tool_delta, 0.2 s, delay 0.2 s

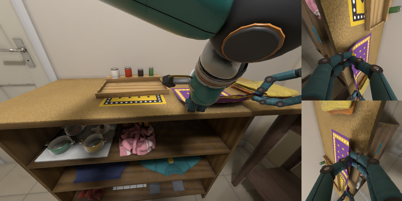R 345 139 284, -28 69 67, 21 72 -66, 0, tips 0 -8 146, 12 2 148, -12 3 148. L 125 138 269, 16 68 71, 11 -73 68, 0, tips 0 3 143, 12 -8 144, -12 -6 146. Base. Head 0 29. Camera 1043, 0 48 88, 100 0 0

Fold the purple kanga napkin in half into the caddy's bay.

R500501500500500500501t500511495i500491496m500491496 L500500500500500500500t500497498i500502500m500506497 B500500500 E500500
